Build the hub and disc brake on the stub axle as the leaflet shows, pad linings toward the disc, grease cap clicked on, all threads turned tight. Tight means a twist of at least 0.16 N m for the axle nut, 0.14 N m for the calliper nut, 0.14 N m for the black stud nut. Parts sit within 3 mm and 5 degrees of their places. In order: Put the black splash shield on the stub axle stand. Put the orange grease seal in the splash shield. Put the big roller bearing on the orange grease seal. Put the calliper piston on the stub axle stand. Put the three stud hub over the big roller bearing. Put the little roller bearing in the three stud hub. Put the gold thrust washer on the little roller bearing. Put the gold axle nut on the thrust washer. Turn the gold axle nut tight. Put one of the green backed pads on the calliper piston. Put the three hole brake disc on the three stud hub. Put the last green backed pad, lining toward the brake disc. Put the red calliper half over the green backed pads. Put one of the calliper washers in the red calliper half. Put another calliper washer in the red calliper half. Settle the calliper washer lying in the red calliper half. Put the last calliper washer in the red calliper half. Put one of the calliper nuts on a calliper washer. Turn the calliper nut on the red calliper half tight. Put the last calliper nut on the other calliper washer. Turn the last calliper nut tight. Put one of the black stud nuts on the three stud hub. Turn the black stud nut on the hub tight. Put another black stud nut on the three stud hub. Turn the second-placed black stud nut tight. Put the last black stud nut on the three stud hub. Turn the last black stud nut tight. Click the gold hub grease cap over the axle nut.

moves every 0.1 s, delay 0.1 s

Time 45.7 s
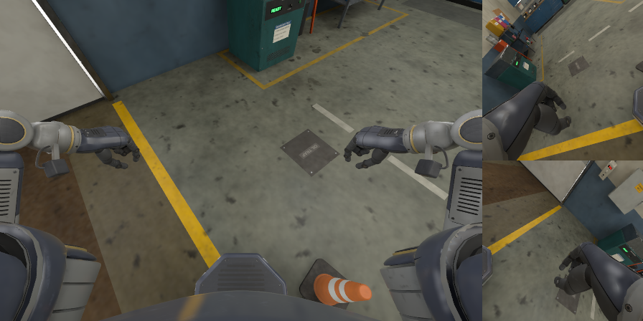C557 R576610321500600500429500570006t515532625i515562625m507543574r490540566l479539559e605610248 L421611320500600500430500429007t515469624i516437625m506456574r490460566l478461560e387602242 E500557

B563504447
B564504446
B565505445
B566505444
B566505444
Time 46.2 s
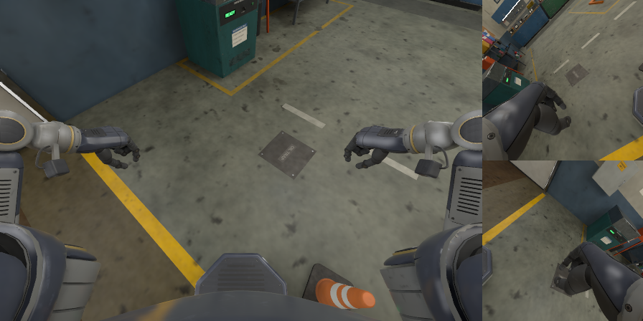C557 R576610321500600500429500570006t515532625i515562625m507543574r490540566l479539559e605610248 L421611320500600500430500429007t515469624i516437625m506456574r490460566l478461560e387602241 E500557

B566504444
B566504444
B566505445
B565505446
B563504447
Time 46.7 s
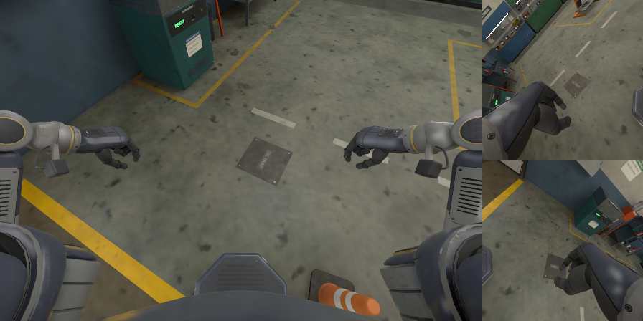C557 R576610320500600500429500570006t515532625i515562625m507543574r490540566l479539559e605610248 L421611320500600500430500429007t515469624i516437625m506456574r490460566l478461560e387602241 E500557

B561504448
B559504450
B556505452
B553504454
B551504457
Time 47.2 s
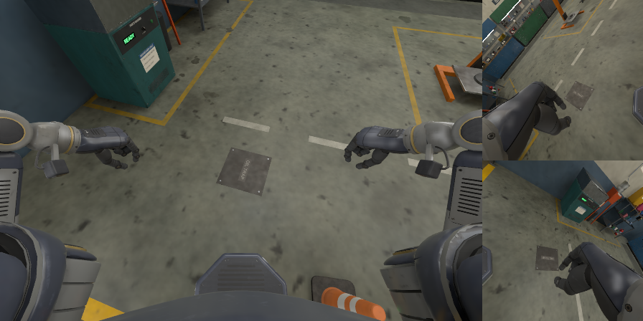C557 R576610320500600500429500570006t515532625i515562625m507543574r490540566l479539559e604610248 L421611319500600500430500429007t515469624i516437625m506456574r490460566l478461560e387602241 E500557

B548504460
B544504463
B540504466
B536503469
B532503473
